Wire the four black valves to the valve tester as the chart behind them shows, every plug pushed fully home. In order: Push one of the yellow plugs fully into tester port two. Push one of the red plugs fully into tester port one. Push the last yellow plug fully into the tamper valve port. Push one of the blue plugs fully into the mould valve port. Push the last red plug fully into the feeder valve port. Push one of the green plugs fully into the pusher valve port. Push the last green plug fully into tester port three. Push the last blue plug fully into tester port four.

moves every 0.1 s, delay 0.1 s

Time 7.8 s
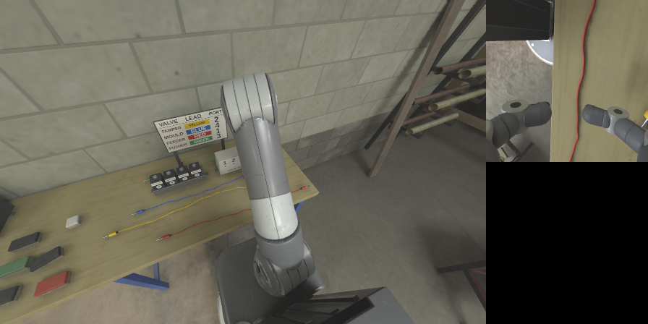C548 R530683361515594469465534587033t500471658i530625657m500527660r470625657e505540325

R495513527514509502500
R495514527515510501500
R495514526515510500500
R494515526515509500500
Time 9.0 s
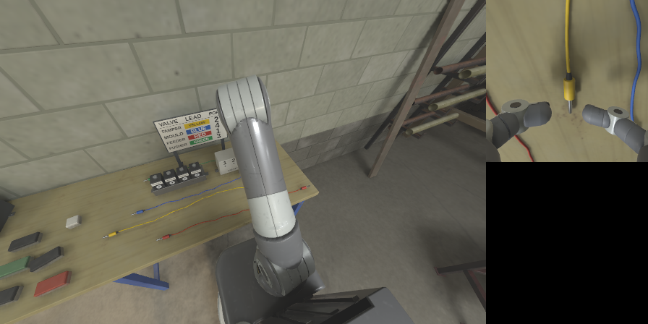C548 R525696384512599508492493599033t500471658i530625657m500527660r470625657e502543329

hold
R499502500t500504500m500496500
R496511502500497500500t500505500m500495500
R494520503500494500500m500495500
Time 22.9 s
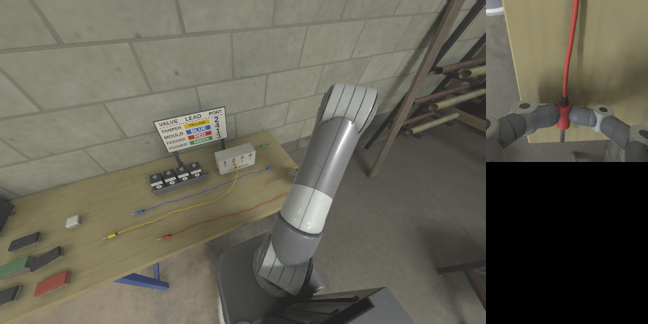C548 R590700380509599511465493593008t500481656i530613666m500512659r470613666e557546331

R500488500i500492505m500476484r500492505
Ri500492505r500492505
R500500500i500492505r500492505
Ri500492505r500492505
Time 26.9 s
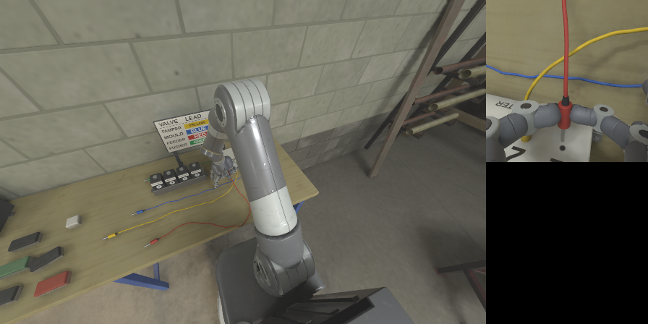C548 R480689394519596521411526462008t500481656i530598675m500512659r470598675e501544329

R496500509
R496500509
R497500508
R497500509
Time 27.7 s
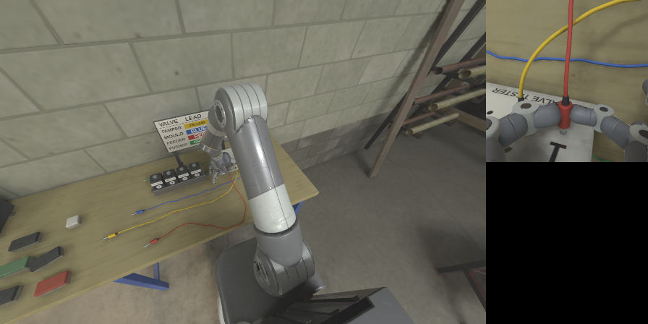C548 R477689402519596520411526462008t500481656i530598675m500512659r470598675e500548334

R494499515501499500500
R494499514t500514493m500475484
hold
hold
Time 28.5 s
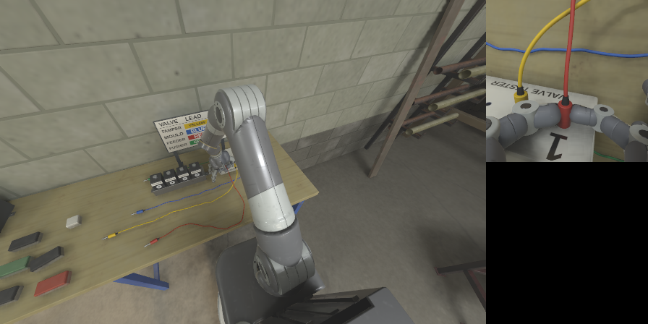C548 R476689404519596521411526462008t500481656i530598675m500513660r470598675e499549335

Rt500498500m500502500
Rt500497499m500502499
R500500500t500496499m500503499
R500493497t500488501i500513492m500514500r500513492
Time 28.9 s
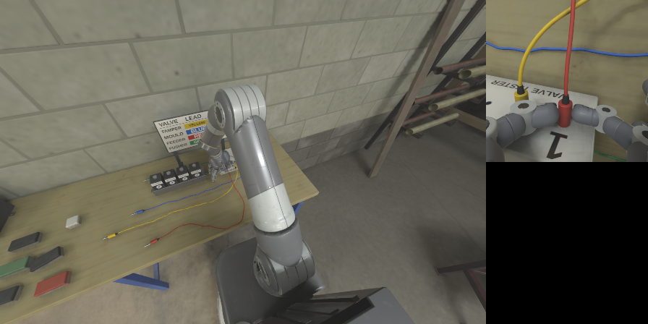C548 R476689404519596521411526462014t500478656i530598675m500516660r470598675e499549334

R498486492t500490502i500516490m500512500r500516490
R492484485500497500500t500495501i500516490r500516490
R485487477499494501500t500499501i500515489r500515489
R475494469499491501500i500511491r500511491
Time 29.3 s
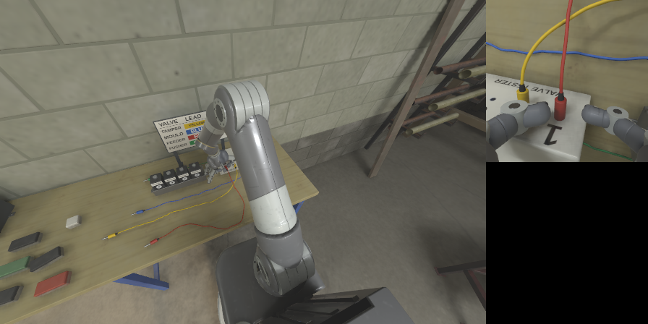C548 R472683398517596522413525458034t500470657i530617664m500527660r470617664e501544329

R468502463499488502500
R463506460498487502500i500504496r500504496
R462506460498486502500
R462505462498485503500
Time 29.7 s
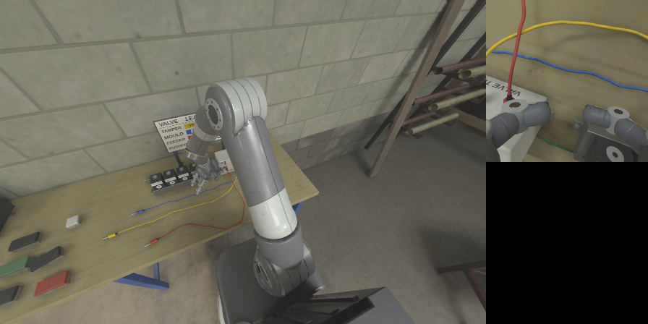C548 R457685381510597523422522441034t500470658i530624657m500528660r470624657e496541323

R461504463497485503500
R459505465497485502500
R457505467497484502500
R455504469497483503500
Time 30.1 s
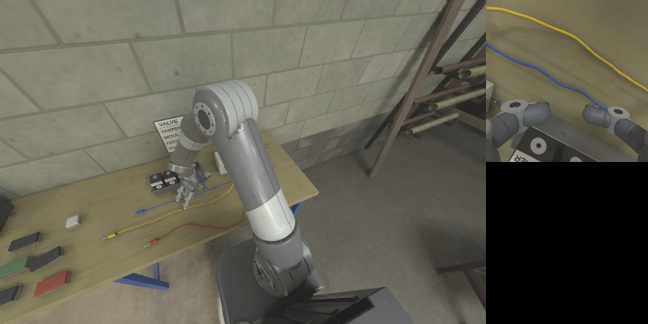C548 R439687365502598520438517423034t500470658i530624657m500528660r470624657e492542321

R454504472497483503500
R454504474497483502500
R452503476496482502500
R451503478496481502500
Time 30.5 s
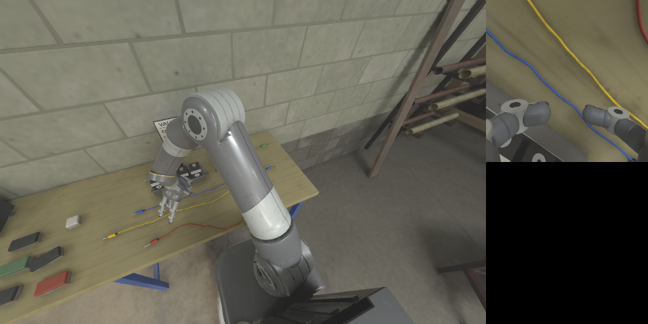C548 R418688353494599515460512409034t500470658i530624657m500528660r470624657e485547323

R451504480496482502500
R451504479496482502500
R451504478496482502500
R451505477496482501500
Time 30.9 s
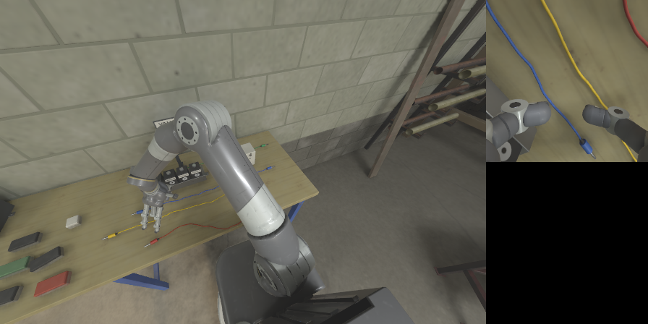C548 R396690344489599507487505401034t500470658i530624657m500528660r470624657e477557328

R452506476496483501500
R452506475497484501500
R454506475497484501500
R457507475497485501500
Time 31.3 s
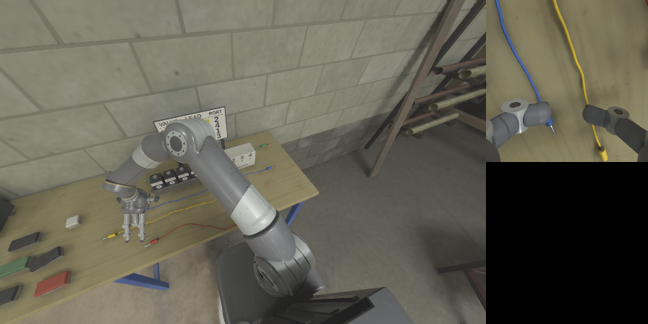C548 R375693333489599498513500401034t500470658i530624657m500528660r470624657e465570329

R458508475497486500500
R460508475497487500500
R462507475498488500500
R464507476498489500500
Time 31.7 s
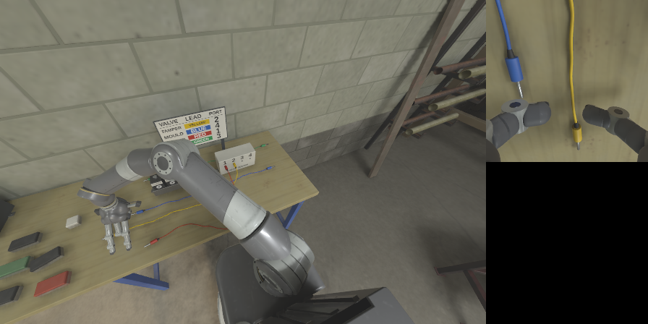C548 R357696322491599492533495406034t500470658i530624657m500528660r470624657e453585324

R465507477498489500500
R472506482498491500500
R481504488499494501500
R491501494500497501500
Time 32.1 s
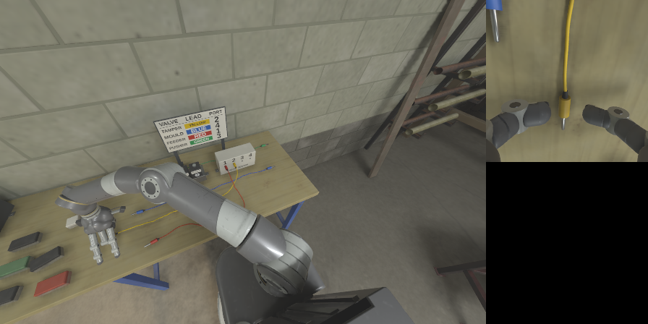C548 R345699313493599488545492411034t500470658i530624657m500528660r470624657e443598316

hold
hold
R500500501
hold
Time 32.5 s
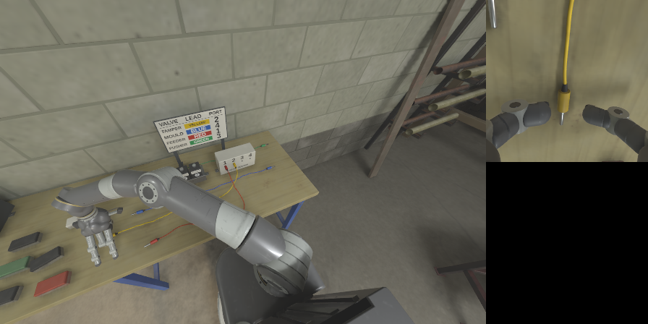C548 R344699313493599488546493411034t500470658i530624657m500528660r470624657e443599315

R500501500t500504500m500496500
R500507501500501500500t500505500
R500514501500503500500m500495500
R500518501500503500500t500503500m500495500
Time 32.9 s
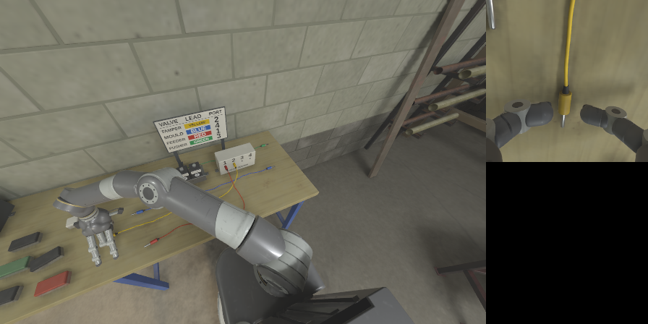C548 R344702313493599488544493411027t500474658i530624657m500524660r470624657e442601315

R500517501500502500500t500503500m500496500
R500512501t500503500m500496500
R501508500t500502501m500496501
Rt500502501m500496500
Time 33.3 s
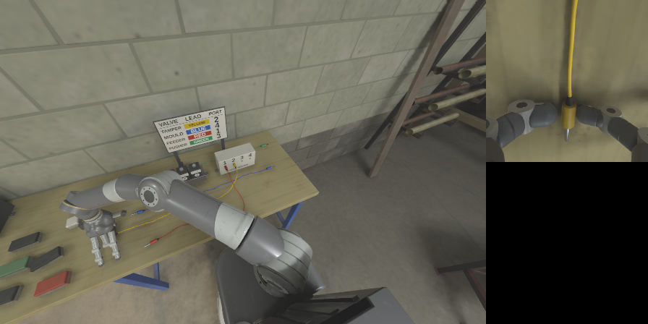C548 R343706314492599489542493410018t500478656i530624657m500519660r470624657e441604315

R502507498m500495500
Rt500502502m500495500
Rt500502502m500496500
Rt500500501m500497499
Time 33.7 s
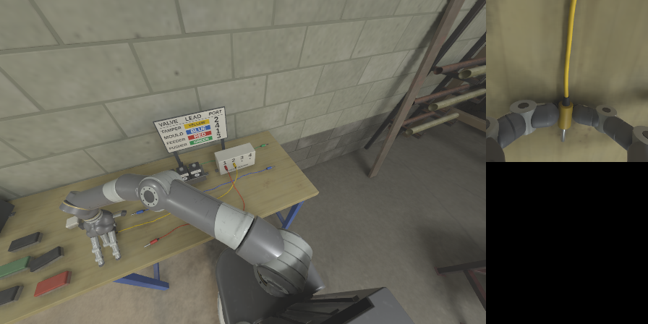C548 R343706314492599489542494410012t500479656i530624657m500515660r470624657e441603315

Rt500506498i500496504m500487493r500496504
R502504497t500512494i500493506m500479486r500493506
R502499497t500514493i500493506m500477484r500493506
R501491498t500515493i500492506m500477485r500492506
R500483500t500515493i500492506r500492506
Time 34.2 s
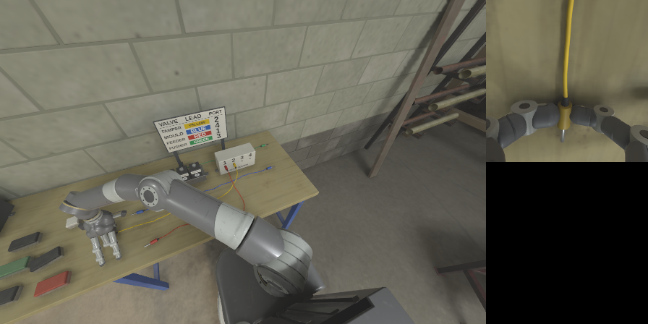C548 R344706313492599489543493410008t500481655i530618663m500512658r470618662e442602315

R501479500i500492506m500476485r500492506
R501480500i500492505r500492505
R500488500i500492505r500492505
Ri500492505r500492505
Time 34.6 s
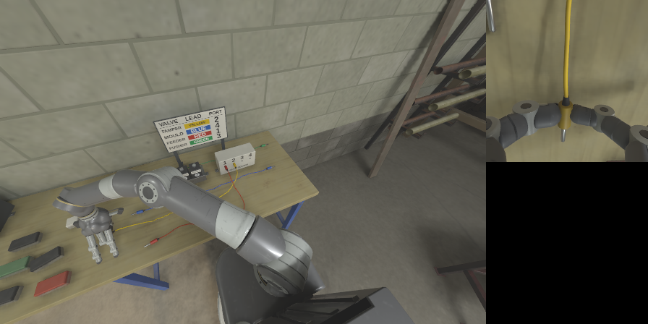C548 R344697313492599488542493410008t500482656i530608669m500513659r470608669e443598315

Ri500492505r500492505
hold
R501499500500501500500
R504498502500503500500
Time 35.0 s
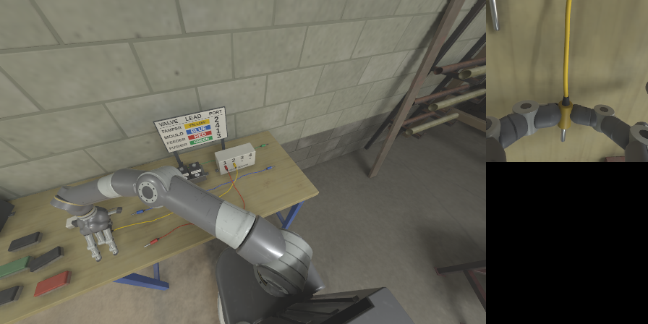C548 R344697313492599488542493410008t500482656i530600675m500513659r470600675e443598315

R508496506500506500500
R514493510500511500500
R519491514501515501500
R523491515501517501500
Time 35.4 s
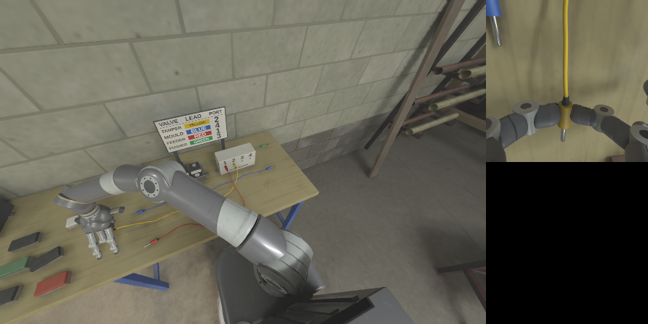C548 R348695317491599490530493405008t500482656i530599675m500513659r470599675e448589320

R524491516501518500500
R523492516501518499500
R523493516500518499500e517479509
R523493516500518500500e518479508
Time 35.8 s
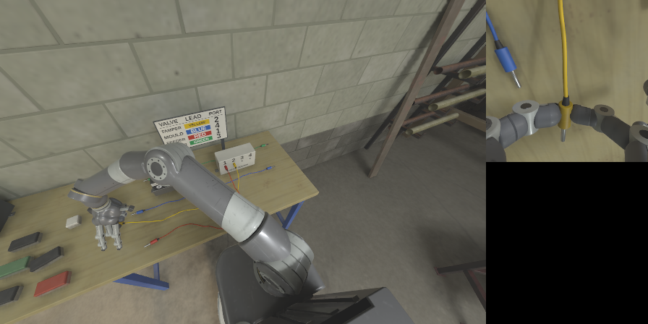C548 R358692324488599494503495400008t500482656i530599675m500513659r470599675e456578324

R523493517501518500500e516479504
R524494516501518499500
R524496517501518499500
R524497517501518499500
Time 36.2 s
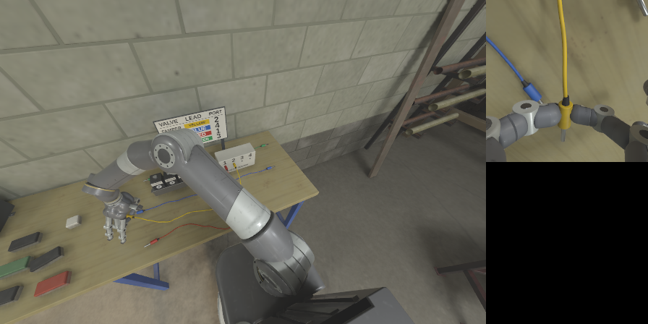C548 R369689331487599499475496403008t500482656i530599675m500513659r470599675e463569325

R524496517501518499500
R523496516501518499500
R524496516501518499500
R524497516501518499500
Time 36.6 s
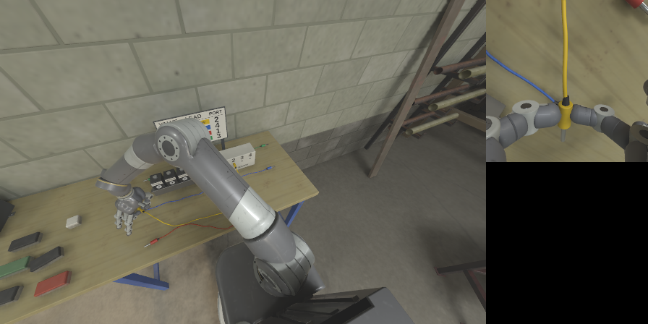C548 R379688338488599504449497414008t500482656i530599675m500513659r470599675e468562324

R523497517500518499500
R521497516500518499500
R521497515501518499500
R519497513501518499500
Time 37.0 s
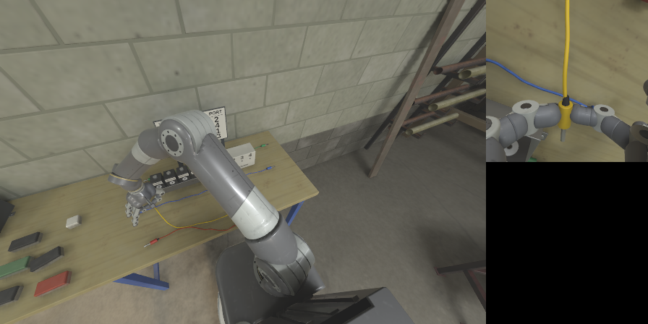C548 R389687346491599508428498431008t500482656i530599675m500513659r470599675e472557322

R515497511501518499500
R508501510501517499500
R501505510501516499500
R496508512500510499500
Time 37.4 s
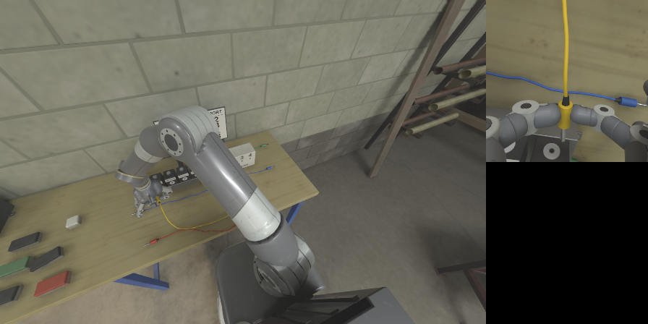C548 R394686351494599511412500453008t500482656i530599675m500513659r470599675e471556320

R495509513500504500500
R497505509
hold
hold
